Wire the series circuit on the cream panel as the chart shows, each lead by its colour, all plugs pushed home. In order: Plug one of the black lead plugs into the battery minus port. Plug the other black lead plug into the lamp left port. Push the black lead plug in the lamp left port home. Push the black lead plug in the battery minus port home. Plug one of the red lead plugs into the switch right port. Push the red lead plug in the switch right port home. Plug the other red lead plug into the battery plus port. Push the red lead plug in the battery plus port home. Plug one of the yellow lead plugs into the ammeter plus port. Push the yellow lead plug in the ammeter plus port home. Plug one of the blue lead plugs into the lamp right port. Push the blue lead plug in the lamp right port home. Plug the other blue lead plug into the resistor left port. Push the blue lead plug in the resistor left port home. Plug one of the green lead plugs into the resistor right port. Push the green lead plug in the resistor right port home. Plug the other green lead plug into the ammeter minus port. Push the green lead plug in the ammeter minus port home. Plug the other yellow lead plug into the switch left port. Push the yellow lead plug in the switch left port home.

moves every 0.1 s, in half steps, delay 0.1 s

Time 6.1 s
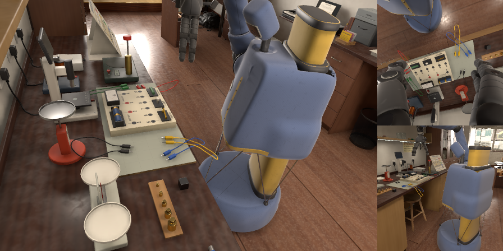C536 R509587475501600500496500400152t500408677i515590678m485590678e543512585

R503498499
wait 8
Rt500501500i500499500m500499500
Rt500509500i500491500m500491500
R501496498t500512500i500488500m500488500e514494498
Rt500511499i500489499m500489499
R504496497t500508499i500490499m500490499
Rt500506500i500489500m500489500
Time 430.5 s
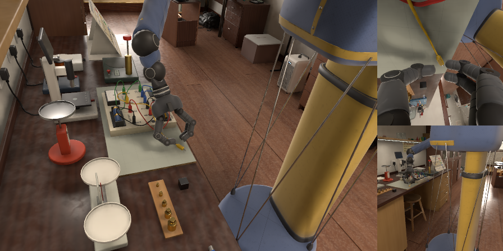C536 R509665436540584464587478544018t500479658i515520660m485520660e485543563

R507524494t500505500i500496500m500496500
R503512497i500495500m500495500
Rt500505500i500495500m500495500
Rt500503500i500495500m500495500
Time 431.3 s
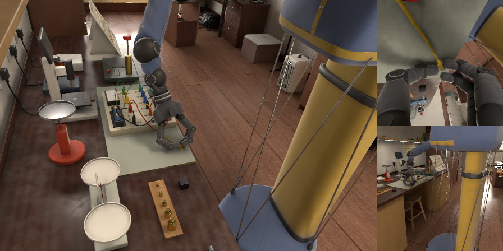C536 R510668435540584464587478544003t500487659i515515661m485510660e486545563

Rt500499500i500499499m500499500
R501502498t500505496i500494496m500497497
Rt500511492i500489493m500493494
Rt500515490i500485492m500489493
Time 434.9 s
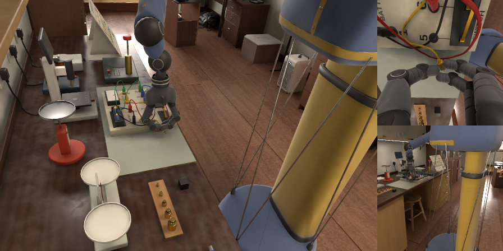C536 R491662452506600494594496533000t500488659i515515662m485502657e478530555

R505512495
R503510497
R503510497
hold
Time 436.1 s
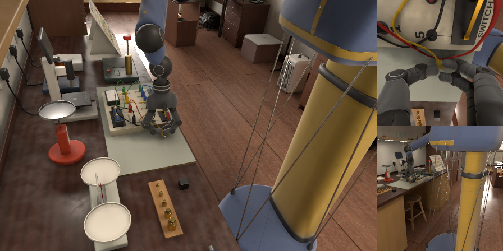C536 R492666451506600494594497533008t500484659i515515660m485513660e478532554

Rt500496500i500503500
Rt500499499
hold
R502498499497502497500
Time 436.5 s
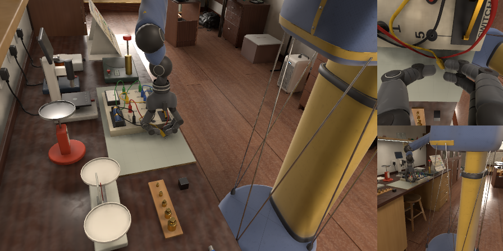C536 R492666451506600494594497533015t500480658i515518660m485518660e478532554

R502498499489504491500
R501498502483506482500
R501498504478508475500
R499498502477508475500
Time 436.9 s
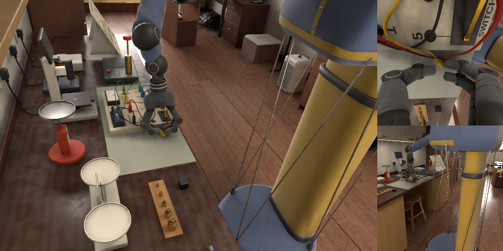C536 R492666451517597483595489530015t500480658i515518660m485518660e482534563

R499498502480506481500
R501498502486504487500
hold
R502498499
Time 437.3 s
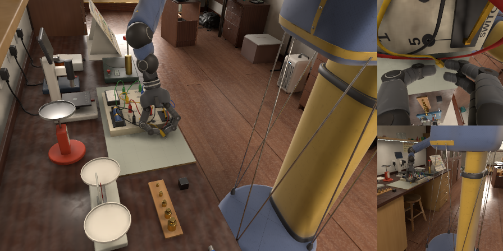C536 R492666451525593473594482528015t500480658i515518660m485518660e485536570

hold
hold
hold
hold
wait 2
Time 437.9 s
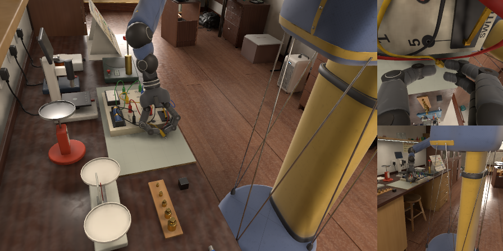C536 R492666451525593473594482528015t500480658i515518660m485518660e485536570

R502500499507500494500
R500502500511500489500
R498504499514498484500
R498504501516498483500
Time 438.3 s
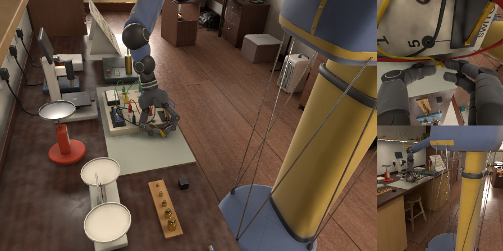C536 R492666452532592479593474527015t500480658i515518660m485518660e483536564

R498500501515498486500
R500498500512498490500
R500498500507498494500
hold
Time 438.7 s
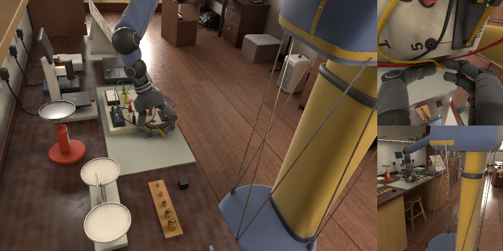C536 R492667452540591486590464526015t500480658i515518660m485518660e480536557

hold
hold
hold
R503500497t500505501i500496500m500495500
Ri500495500
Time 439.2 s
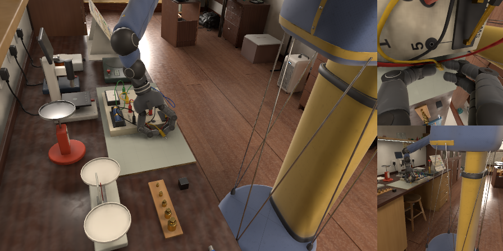C536 R492667452540591487590464526015t500481658i515518660m485518660e480536556

Rt500505500i500495500m500495500
Rt500504500i500495500m500495500
Rt500499500i500499500m500495500
Rm500495499
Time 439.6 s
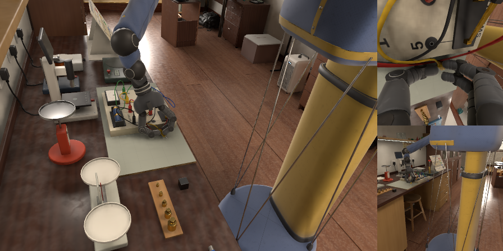C536 R492667452540591487590464526004t500486659i515514661m485512660e480536556

Ri500500499m500494500
Rm500495500
Rm500495500
Rt500505498i500496499m500498499
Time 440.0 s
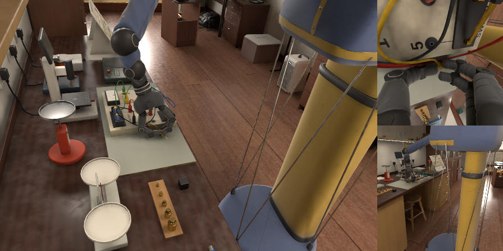C536 R492667452540591487590464526003t500484659i515514660m485505660e480536556

Rt500511494i500491496m500495496
Rt500516490i500486493m500491493
Rt500517489i500484491m500490493
hold
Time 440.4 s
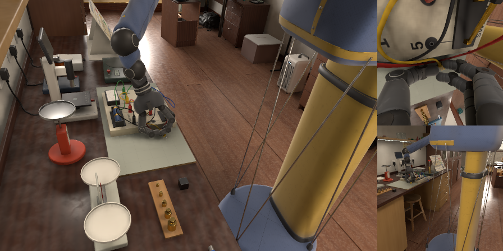C536 R492667452540591487590464526000t500487658i515514661m485500656e480536556

Ri500483491m500493496
Rt500516489
Ri500482491
hold
R504494499
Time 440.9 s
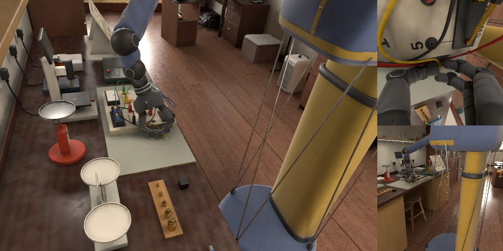C536 R492667452540591487590464526000t500488659i515514661m485499657e480536556

R503488497
R505480496499500504500
R507470496500498508500e497482511
R510456497499496519500e496468522
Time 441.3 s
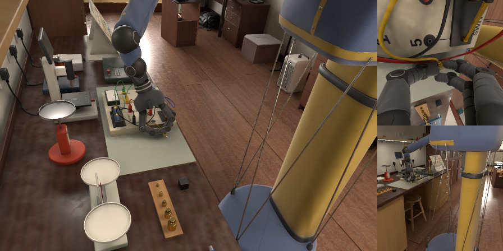C536 R492664452538592486590467527000t500488659i515514662m485499657e480534558

R509446495496494530500e496462532
R508440498495494535500e500462537
R507446502495494533500e501466535
R502464501498496521500e501480520
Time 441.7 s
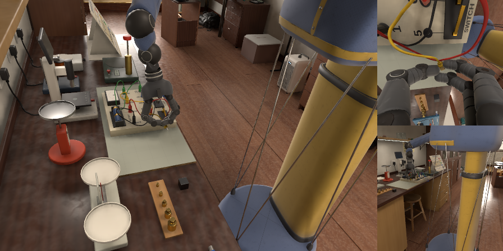C536 R492653451517597484594489531000t500488659i515514662m485499657e479526564

Re502498506
hold
hold
hold
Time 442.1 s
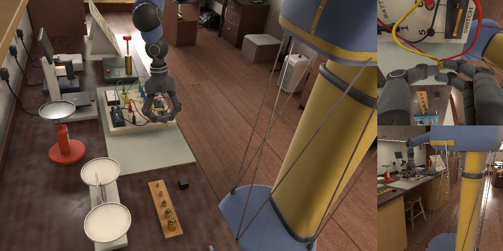C536 R492652451513598485594492532000t500488659i515514662m485499657e480525565

R505498496493500496500
R506502492487500489500
R507506490482500486500
R508508485481500484500
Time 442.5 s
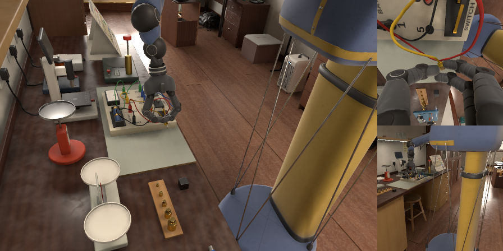C536 R493652450519595477594489533000t500488659i515514662m485499657e482528570

R512508482481500484500
R514508477484500488500
R514508482490500492500
R511506487495500495500
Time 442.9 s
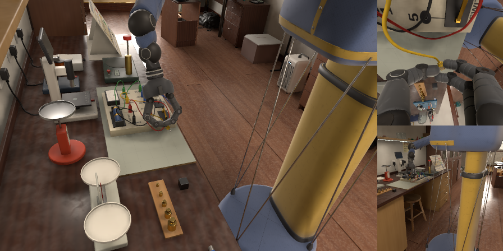C536 R496654446528591468593484534000t500488659i515514662m485499657e485532573

R506502492
hold
hold
hold
R499482511514518513500
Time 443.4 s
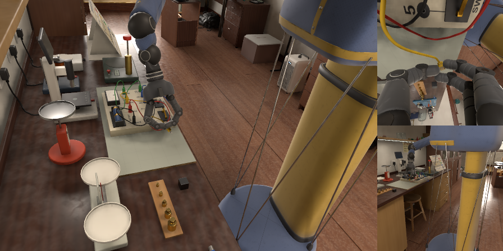C536 R496655445528590467592483534000t500488659i515514662m485499657e485533572

R493466521531534523500e481468484
R491458527540542524500e469460455
R489462528544544523500e460462424
R487470528547546518500e456464400
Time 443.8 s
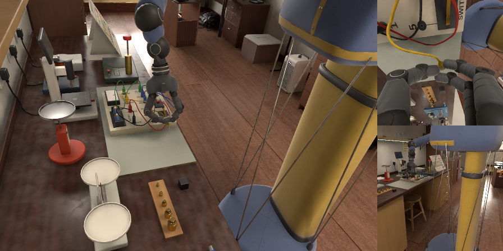C536 R494649450510598482599492509000t500488659i515514662m485499657e480526565

R483476530548546516500e449446375
R481486530549544511500e446422349
R481492528550544509500e451408329
R481502530549544505500e464412325
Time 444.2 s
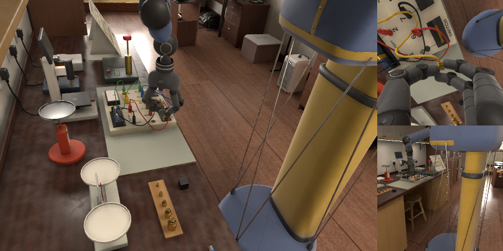C536 R490646458499599512597504477000t500488659i515515662m485499657e470512538

R479506531548542501500e479420334
R482514526539534498500e492446365
R486520516529526498500e500474396
R491524511518518499500e504496431
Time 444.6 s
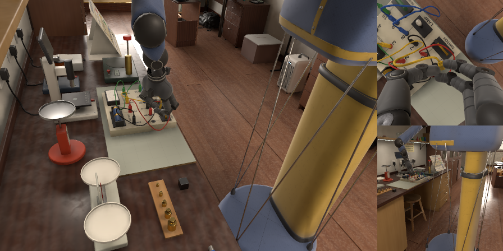C536 R486648464505592539588515454000t500488659i515515662m485499657e467501511

R493524506512510499500e505506451
R497522503508506498500e505510465
R500518500
Rt500516489i500481489m500493495
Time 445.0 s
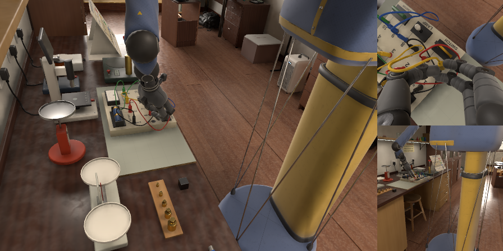C536 R484653465510588546584517449000t500488659i515515662m485499657e468502503

R504502501
hold
hold
R499500498504500499500
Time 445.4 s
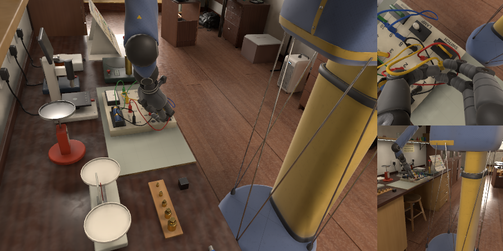C536 R485654465510588546584518449000t500488659i515515662m485499657e468502503

R498504499510500497500
R496504501
R494500502
R491498505
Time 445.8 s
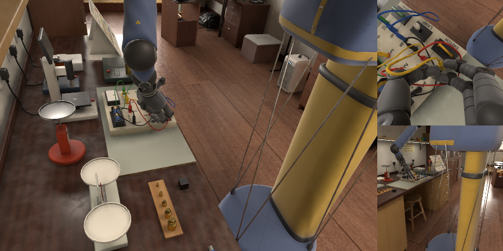C536 R484655466511586550584518450000t500488659i515515662m485499657e469504500

R491498505
R491498505
R492498502t500513492i500483491m500495497
Rt500512493i500484492m500496498
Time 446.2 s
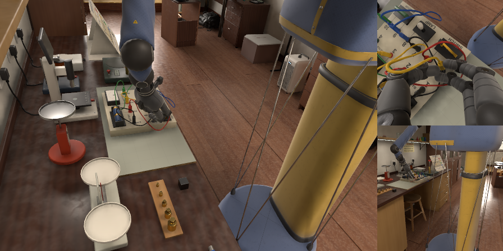C536 R482655467511586550584518450000t500488659i515515662m485499657e469504501

Rt500511493i500486493m500497498
Rt500509494i500488494m500498499
hold
Rt500509495
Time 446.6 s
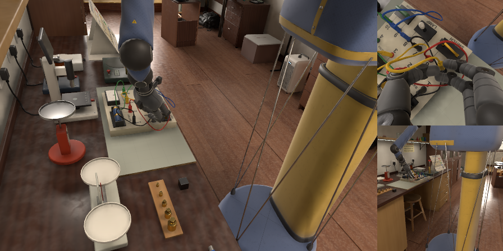C536 R481655467511586550584518450000t500488659i515514662m485499657e469504501

R501500498m500498499
R503504497
R503504497t500511493i500487493m500497498
R501504498
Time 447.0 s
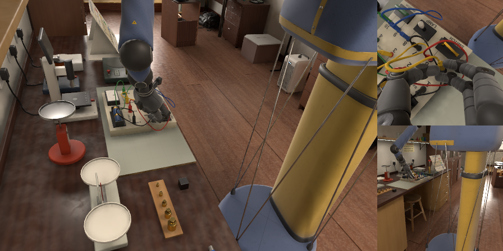C536 R481656467511586550584518450000t500488659i515514662m485499658e469504500

R501502496t500512493i500486493m500496498
R501502496t500513491i500485492m500495497
R500502494t500515490i500483491m500494496
R498500492t500516489i500482490m500493495
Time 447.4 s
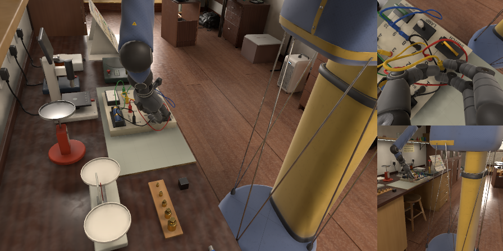C536 R481656466511586550584518450000t500488659i515514662m485499658e469505500

R497500490t500517489i500481490m500492495
R497500490t500517488
R499500490
R500502492
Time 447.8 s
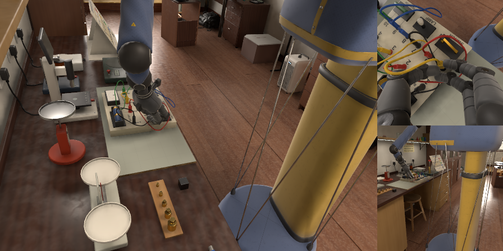C536 R481657464511586550584518450000t500488659i515514662m485498658e469505498

R500504494
R501506498
hold
hold
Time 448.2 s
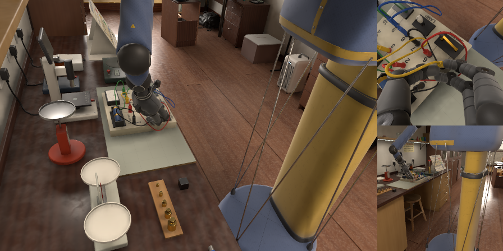C536 R480657464511586550584518450000t500488659i515515662m485498658e469506498

hold
Ri500481490
Rt500511491i500486492m500499497
Rt500501497i500496496m500511501
Rt500493500i500503498m500512501
Rt500492500i500504498m500514502
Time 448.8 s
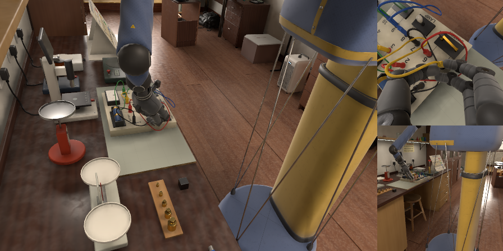C536 R480658464511586550584518450000t500487658i515514661m485503657e469506498

Rt500492501m500512503
Rt500497500m500508502
hold
R502496499498500501500m500502500e499494502
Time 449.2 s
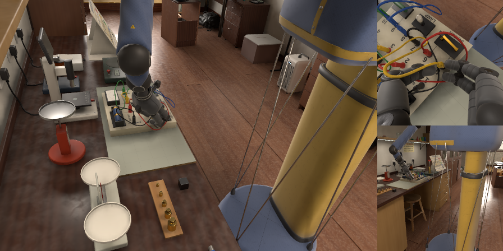C536 R480658464511586550584518450015t500480659i515518660m485517660e469506498

R504490501480498503500e489466551
R506482500460496507500e483450611
R507476504450494508500e487452653
R509478502448494508500e497472669
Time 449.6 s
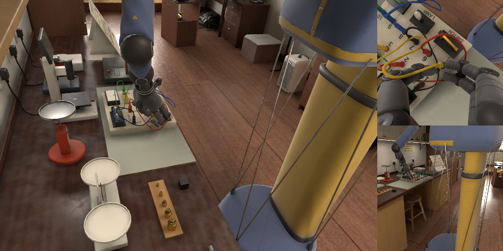C536 R481656464507594534585513449015t500480659i515518660m485518660e467497516

R508478500448494508500e508484672
R506482498453496509500e517494657
R503486497471498506500
hold
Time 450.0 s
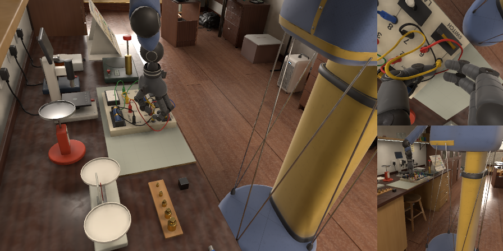C536 R481653463500600503587501450016t500480659i515518660m485518660e469495543

hold
hold
R497502505e504514524
R494504508t500505500i500496500m500496500e507524525
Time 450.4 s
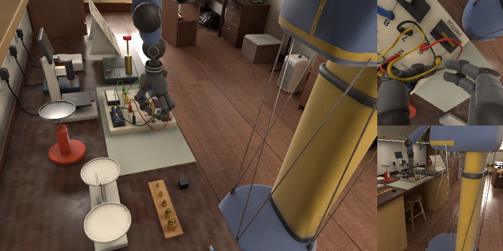C536 R481653463500600501587500450016t500480659i515518660m485518660e469495545

Rm500495500
Rt500505500i500496500m500495500
R501498498t500504500i500496500m500495500
Rt500503500i500496500m500495500
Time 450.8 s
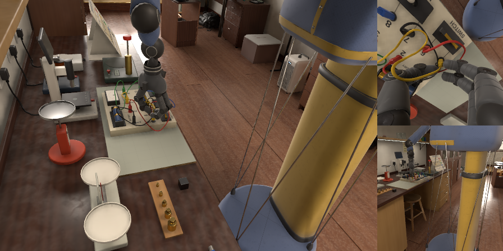C536 R480654464500600500587500450006t500485659i515514660m485513660e470497547

Rt500503500i500496500m500495500
Rt500504500i500501500m500495500
Rt500499500i500501500m500495500
Rm500495500
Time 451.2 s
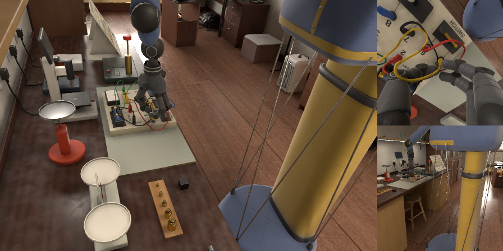C536 R480654464500600500587500450000t500489659i515513660m485507660e470497547

Rt500503498i500497499m500498498
Rt500504498
R504498499i500497499e503514512
R504500501e505522519
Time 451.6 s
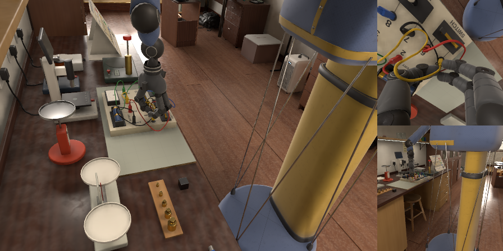C536 R480654464500600500587500450000t500489658i515512660m485505659e470498548

R504504501t500503499i500497499e507530519
R502508499m500499500e507530517
R501510498i500496499
R504514499t500504498m500498499
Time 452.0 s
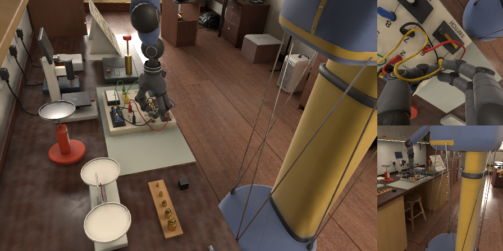C536 R480654464500600500587500450000t500490658i515513659m485505659e471502550

R504514499i500495499
R504516501t500505498m500498499
R502514501i500494499
hold
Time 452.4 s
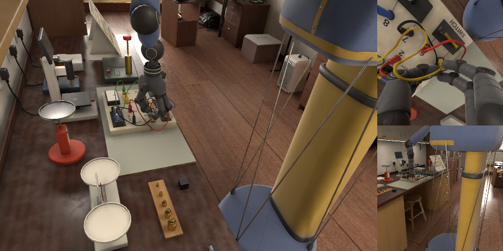C536 R480656464500600501587500450000t500490657i515513659m485504658e471503550

Rt500506497i500493498m500497498
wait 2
R504502501
R504498501t500507496i500492497
R504496501t500503498i500495499m500501500
R504494499t500499500i500498500m500506501
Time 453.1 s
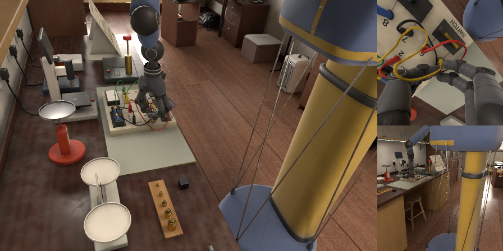C536 R480656464500600500587500450000t500490657i515513659m485503658e471503550

R503488497t500487502i500509501m500517502
R502482493t500494501i500501500m500509502
R502476483t500488501i500509500m500513501
R500472471t500497500i500502500m500504500
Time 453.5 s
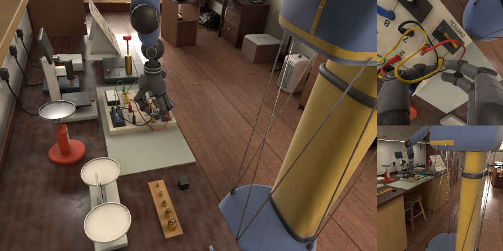C536 R480653463500600500587500450011t500482659i515517660m485515660e471502550

R500466461t500490500i500510500m500511500
R499458459t500498500i500502500m500503500
R500446461t500491500i500510500m500510500e493468473
R499436465t500498500i500503500m500502500e494458477
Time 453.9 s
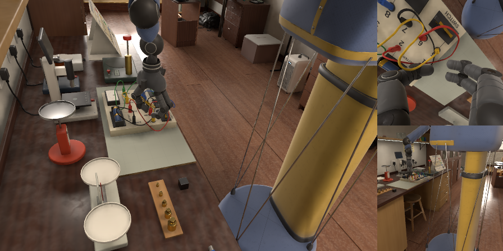C536 R480646456500600500587500450026t500475659i515523660m485524660e469497544

R501432473t500492500i500509500m500509500
R502436483t500494501m500506500
R504454491t500495500
R501468496
